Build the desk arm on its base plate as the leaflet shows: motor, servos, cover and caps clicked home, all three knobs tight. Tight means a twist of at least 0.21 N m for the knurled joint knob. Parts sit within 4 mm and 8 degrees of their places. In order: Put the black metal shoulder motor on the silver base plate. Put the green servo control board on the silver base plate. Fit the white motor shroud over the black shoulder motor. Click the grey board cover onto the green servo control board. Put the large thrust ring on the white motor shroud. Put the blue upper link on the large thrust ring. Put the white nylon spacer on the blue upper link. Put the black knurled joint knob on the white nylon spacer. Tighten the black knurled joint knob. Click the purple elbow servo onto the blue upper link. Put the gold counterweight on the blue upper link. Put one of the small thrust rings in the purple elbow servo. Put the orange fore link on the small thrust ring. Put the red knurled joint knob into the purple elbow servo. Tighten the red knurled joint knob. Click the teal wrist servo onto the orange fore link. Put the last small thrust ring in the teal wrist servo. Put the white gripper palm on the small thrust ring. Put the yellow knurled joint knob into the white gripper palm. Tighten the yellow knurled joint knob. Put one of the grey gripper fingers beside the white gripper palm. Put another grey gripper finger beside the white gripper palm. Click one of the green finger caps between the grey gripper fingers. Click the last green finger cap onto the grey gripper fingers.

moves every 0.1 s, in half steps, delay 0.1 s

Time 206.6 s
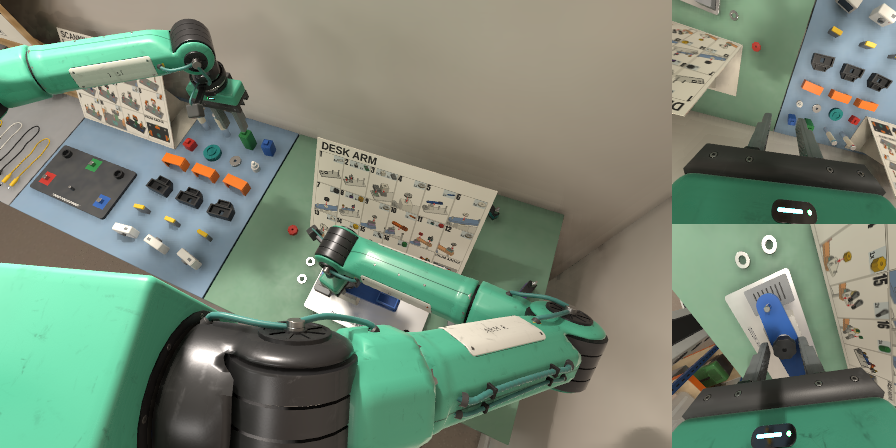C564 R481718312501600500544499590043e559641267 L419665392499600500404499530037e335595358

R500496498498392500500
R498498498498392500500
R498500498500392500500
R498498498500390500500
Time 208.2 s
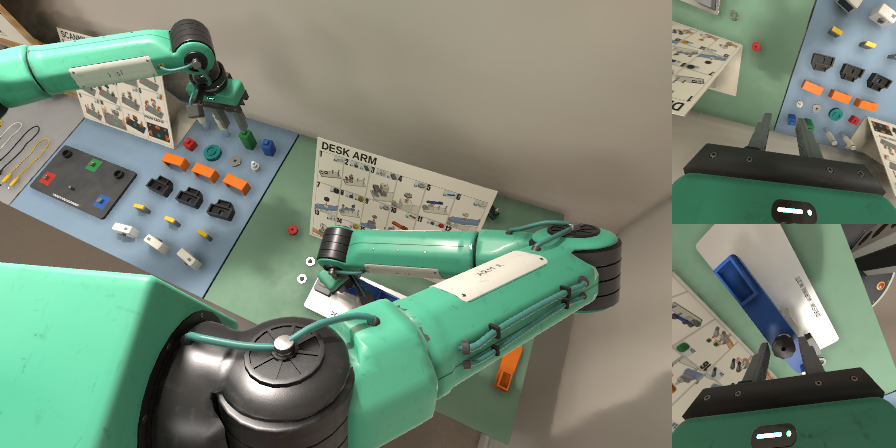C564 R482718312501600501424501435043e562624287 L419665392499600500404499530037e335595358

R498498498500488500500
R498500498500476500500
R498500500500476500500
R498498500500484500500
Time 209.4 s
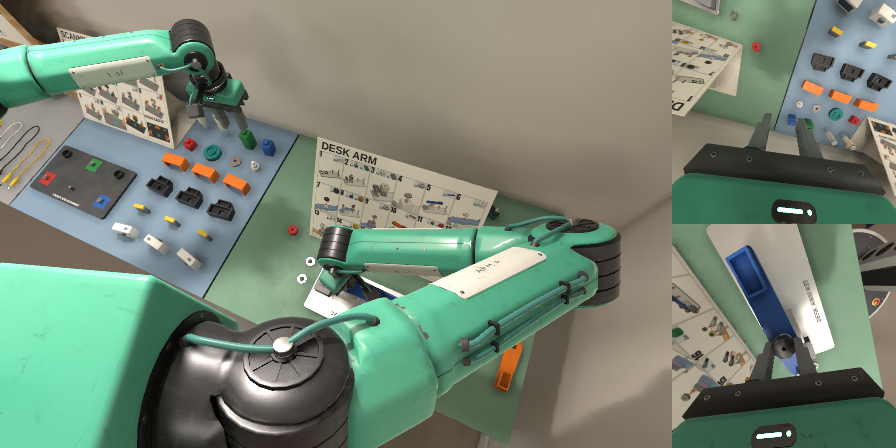C564 R481718312501600500435501424030e561623289 L419665392499600500404499530037e334595358

R498500498500568500490
R498500498500602500500
R498500498502614500500
R498500498502616500500
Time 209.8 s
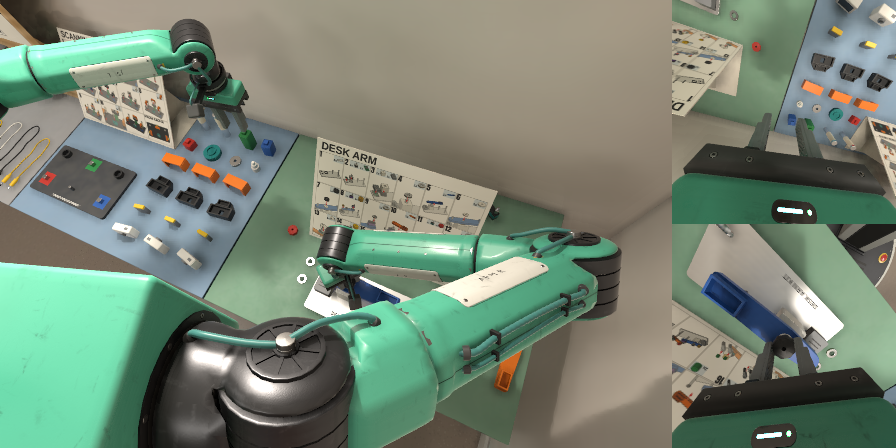C564 R482718312501600500403501475030e562628283 L419665392499600500404499530037e335595358

R498498498502616500500
R498498498502616500500
R498498498502614500500e496522476
R498498498502614500500
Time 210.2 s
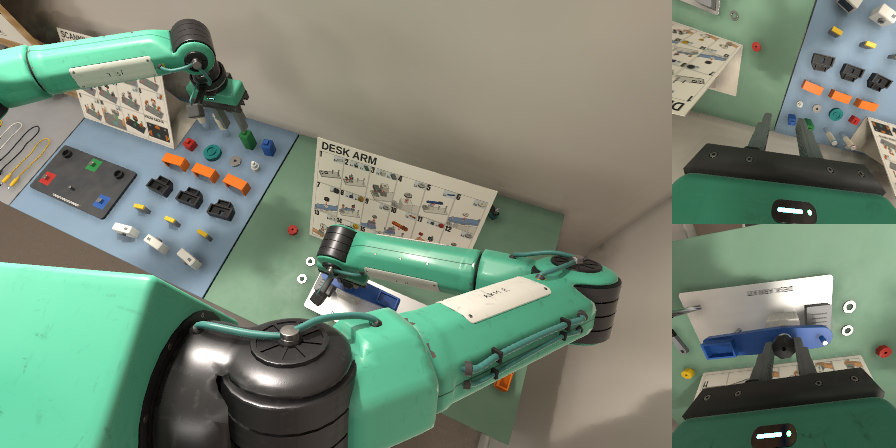C564 R482718312501600500417501555030e562633277 L419665392499600500404499530037e334595358

R498498498502614500500
R496498498502614498500
R496498498502614498500
R496498498502612500500
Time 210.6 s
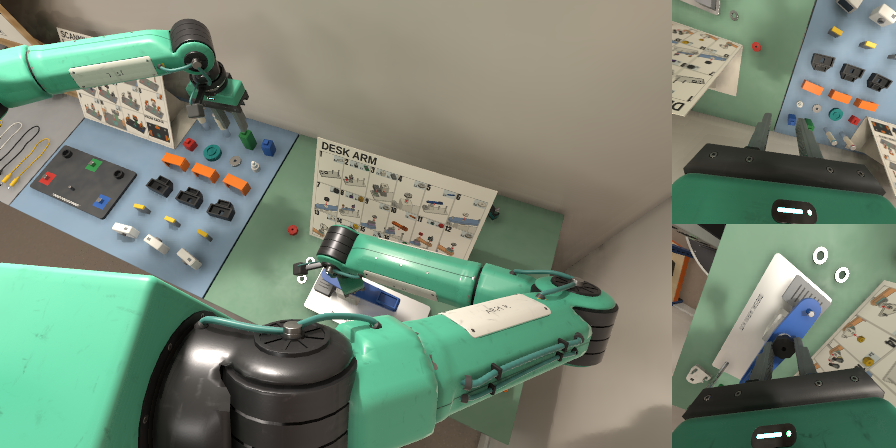C564 R482718312501600500485500599030e561638271 L419665392499600500404499530037e334595358

R496498498502614500500
R496498500500616498500
R496498500500614500500
R496498500502614500500
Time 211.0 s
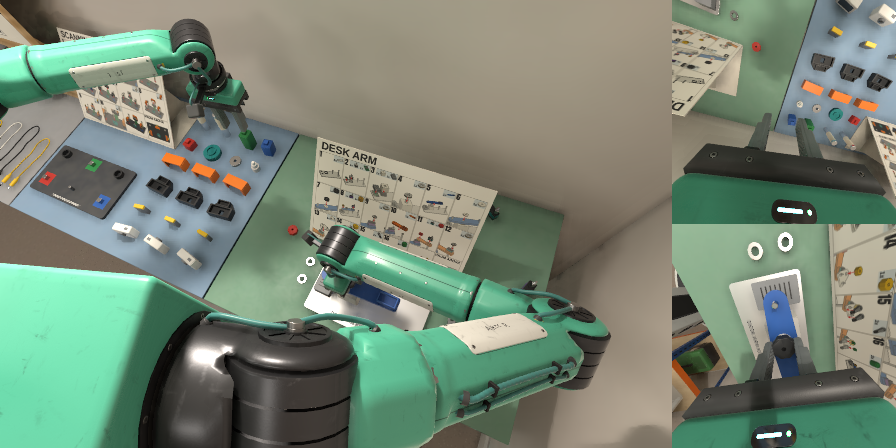C564 R482718312501600500562500578030e558643264 L419665392499600500404499530037e334595358

R496498500502614500500
R496498500502614500500e482526473
R496498500502614500500
R496498500502614500500
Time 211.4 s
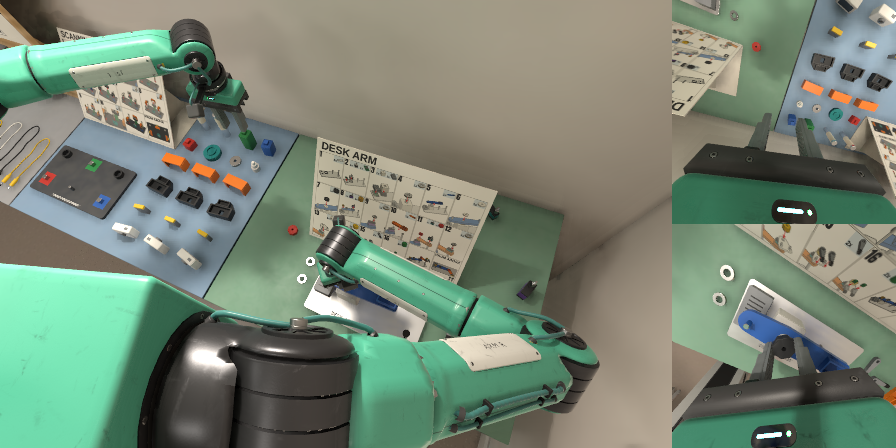C564 R482718312501600500600499507030e555649257 L419665392499600500404499530037e335595358

R498498502502614498500
R498498502500614498500
R498498502500614500500
R498498502502614500500
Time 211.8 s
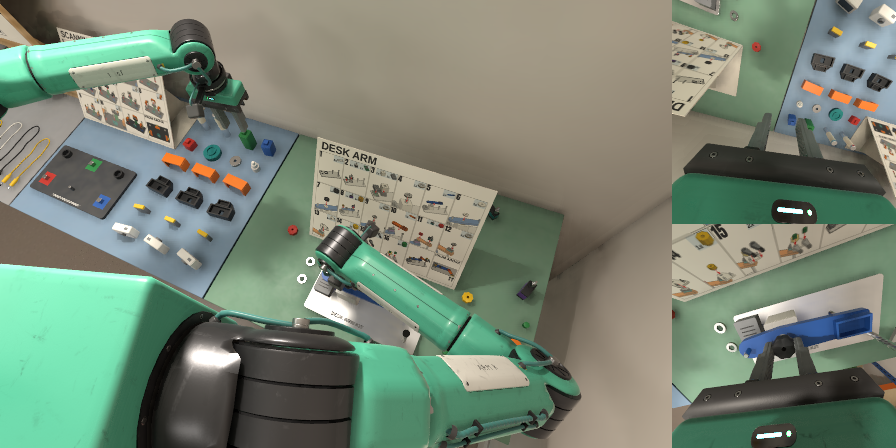C564 R482719312500600500573500431030e549656249 L419665392499600500404499530037e335595358

R498498502500614498500
R498498502500614500500
R498498502502614500500
R498498502500588500514
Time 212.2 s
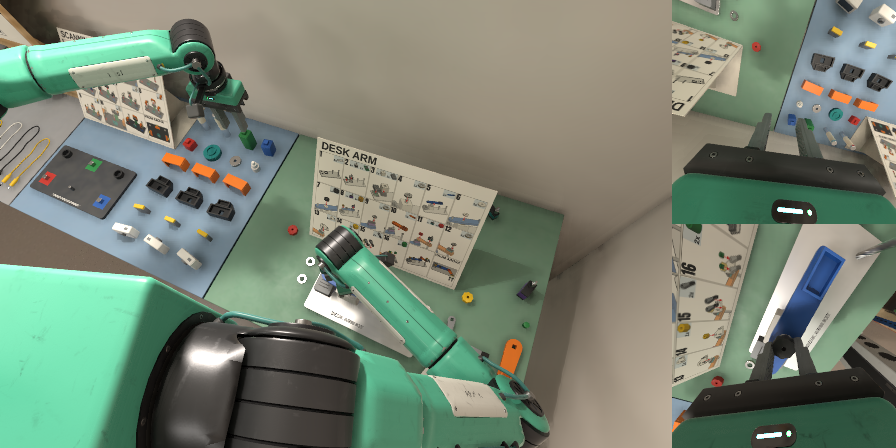C564 R482719312501600500498500400030e539665239 L419665392499600500404499530037e335595358

R498498500500546500513
hold
hold
R498498498502476500500
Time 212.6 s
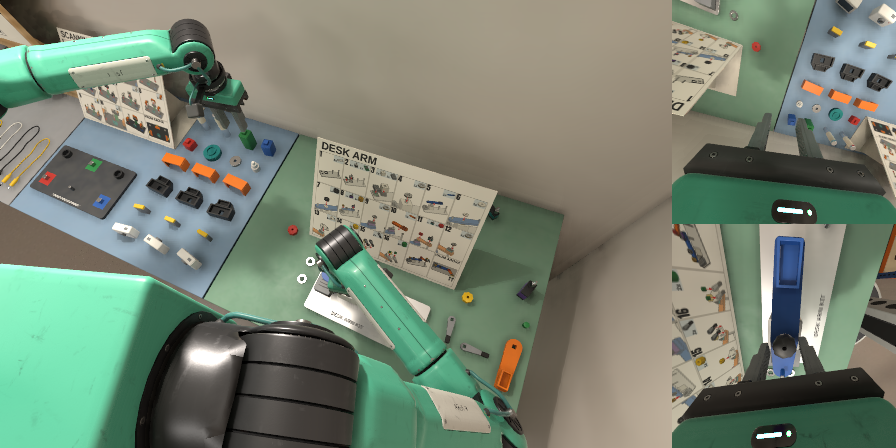C564 R482719312501600500478500402043e535667236 L419665392499600500404499529037e335595358

R498498498500434500500
R500498498500402498500
R500498500500394500500
R500498498500392500500
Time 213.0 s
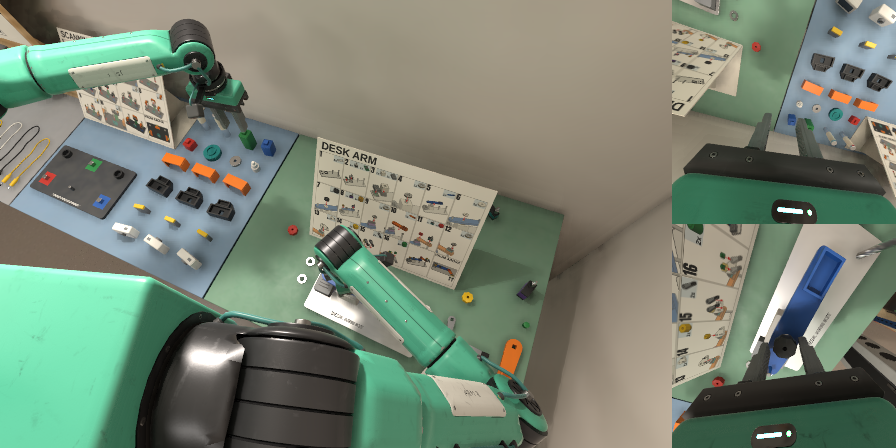C564 R481719312501600500537500407043e544661244 L419665392499600500404499530037e335595358

R500498498500392500500
R498498496500392500500
R498498496498392500500
R498498498500392500500
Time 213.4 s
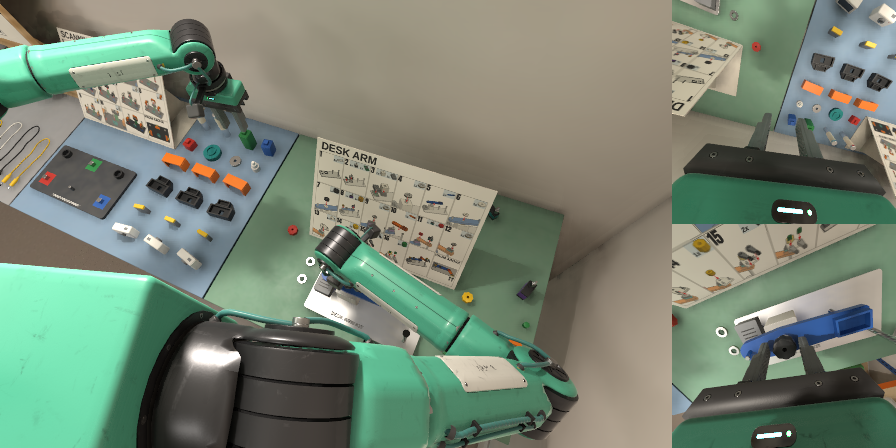C564 R482719312501600500592499461043e552653253 L419665392499600500404499530037e335595358

R498498500500394500500
R498498498500392500500
R500498498498392500500
R498496498498392500500
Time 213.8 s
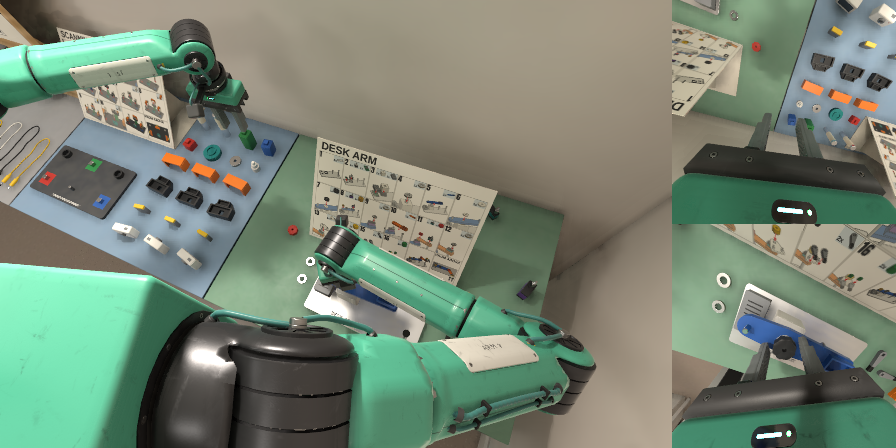C564 R481719312501600500593499537043e556647260 L419665392499600500404499530037e335595358

R498496498500392500500
R498498498500392500500
R498498498500394500500
R500498498498394500500e511472535
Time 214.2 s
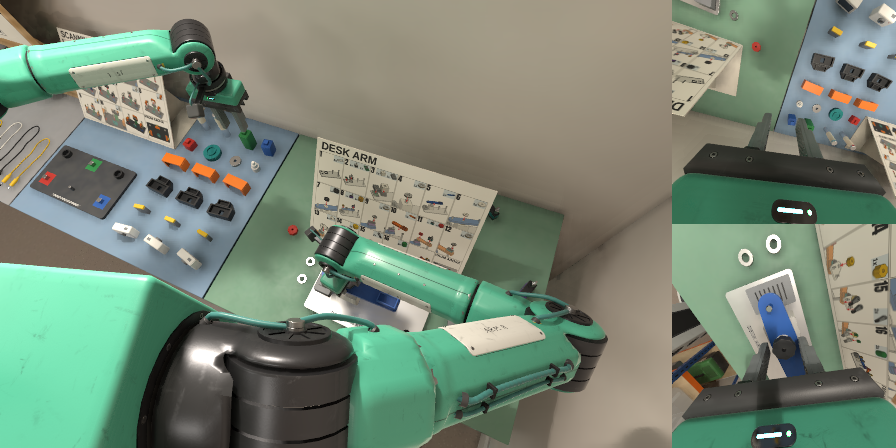C564 R481718312502600501540499592043e559642267 L419665392499600500404499530037e335595358

R498498498498392500500
R498498498500392500500
R498498498500392500500
R500498498500392500500
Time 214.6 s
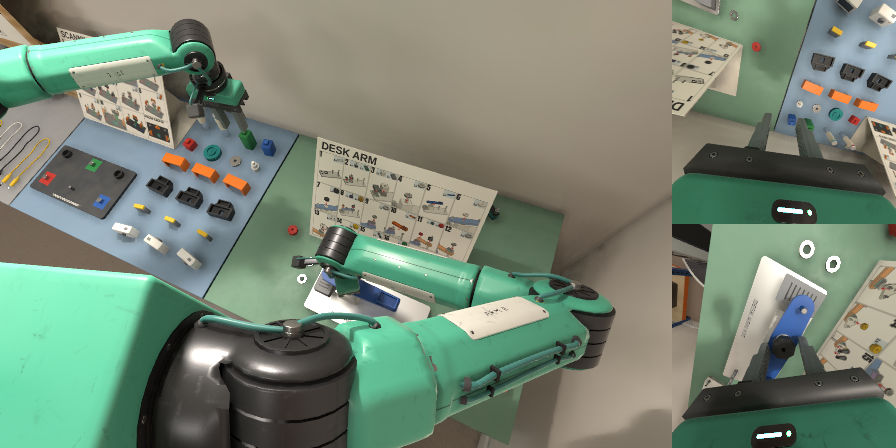C564 R482718312501600501463500593043e561636273 L419665392499600500404499530037e335595358

R498498498498392500500
R498498498498392500500
R498498498500392500500
R500498498500392500500e500474534
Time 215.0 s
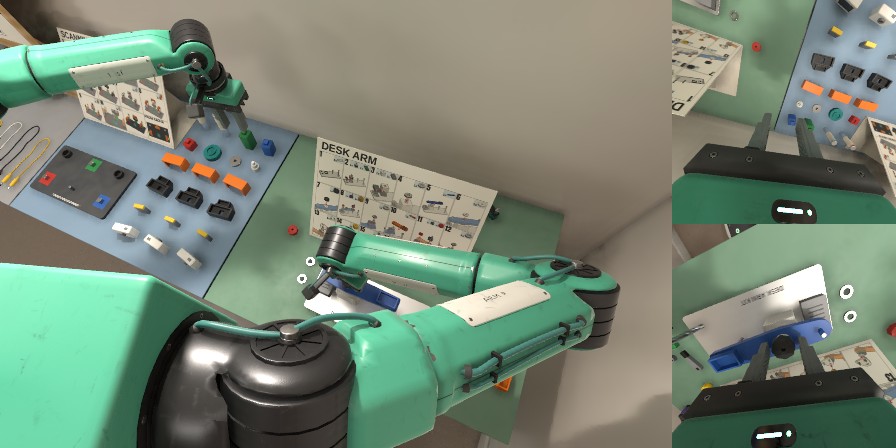C564 R482718312501600500408501540043e562631278 L419665392499600500404499530037e335595358

R498498498500392500500
R498498498498392500500
R498498498498392500500
R500498498500416498500
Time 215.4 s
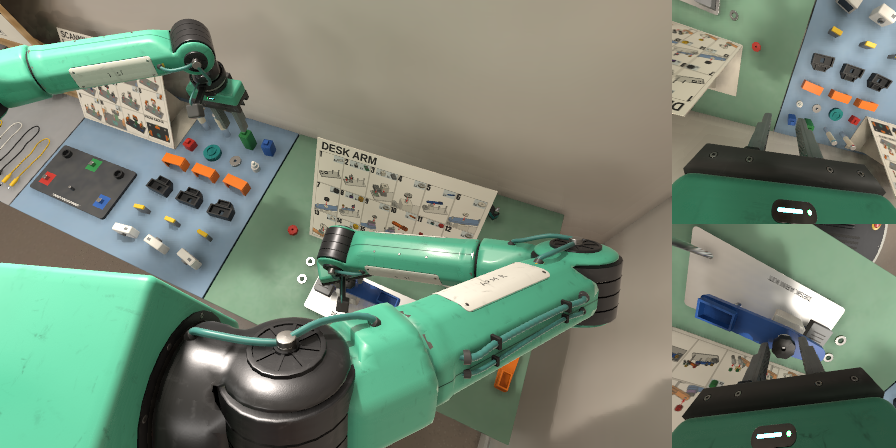C564 R482718312501600500407501463043e562626285 L419665392499600500404499530037e335595358

R498498498500456500500
R498498496500488500500
R498498498
hold
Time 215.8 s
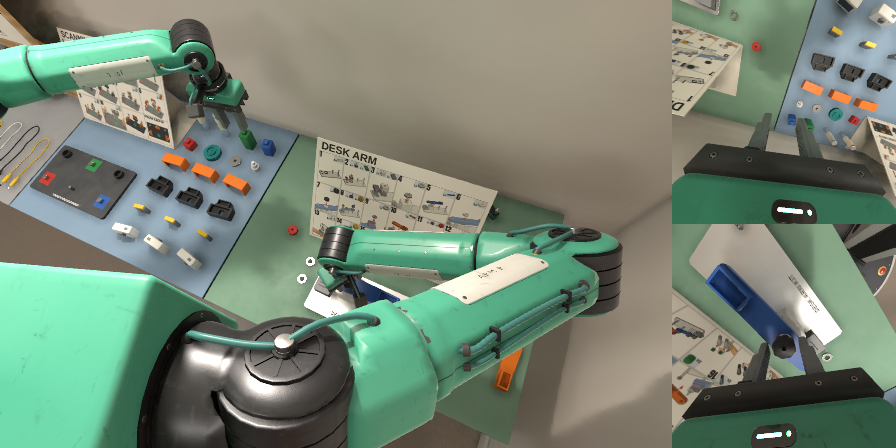C564 R482718312501600500416501446043e562625286 L419665392499600500404499530037e335595358

R498498500500498500500
R498500500500492500500
R498500498500490500496
hold
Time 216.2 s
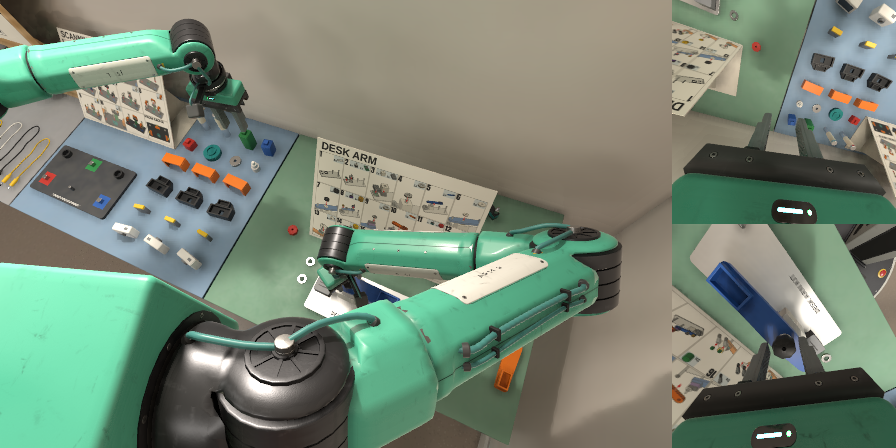C564 R482719312501600500418501442039e562625287 L419665392499600500404499530037e335595358

R498498498500498500496
hold
R500498498500500500496
hold
